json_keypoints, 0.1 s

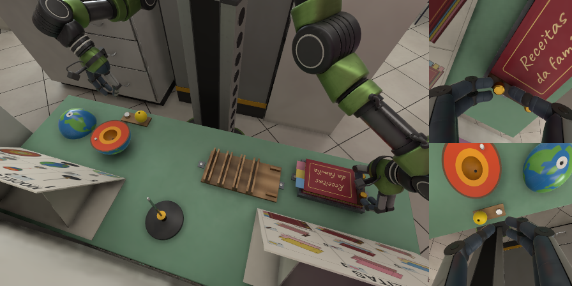R 354 -141 146, 0 0 -100, 0 -100 0, 17, tips 0 -18 145, 12 16 146, -12 16 146. L 307 687 49, 5 4 -100, -80 -60 -6, 22, tips 0 20 129, 12 -19 131, -12 -18 130. Base. Camera 684 419 653, -49 -26 -83, -45 89 -1
{"right": {"points": [354.3, -140.5, 265.9, 353.9, -122.0, 145.9, 353.9, -159.2, 145.9], "thumb": [0.0, -18.0, 145.0], "index": [11.5, 16.4, 146.4], "middle": [-11.5, 16.4, 146.5]}, "left": {"points": [300.5, 682.3, 168.4, 290.0, 674.2, 47.4, 323.4, 699.2, 50.0], "thumb": [0.0, 20.1, 129.1], "index": [11.5, -19.2, 130.9], "middle": [-11.5, -18.4, 130.4]}, "base": [0.0, 0.0, 0.000]}

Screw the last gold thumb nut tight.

{"right": {"points": [354.4, -140.5, 265.9, 354.1, -121.8, 145.9, 354.1, -159.2, 145.9], "index": [11.5, 16.6, 146.3], "middle": [-11.5, 16.6, 146.8]}, "left": {"points": [300.3, 682.3, 168.4, 290.1, 674.0, 47.3, 323.3, 699.2, 50.0], "thumb": [0.0, 20.0, 128.9], "index": [11.5, -19.3, 130.8], "middle": [-11.5, -17.8, 129.9]}, "base": [0.1, -0.1, 0.000]}
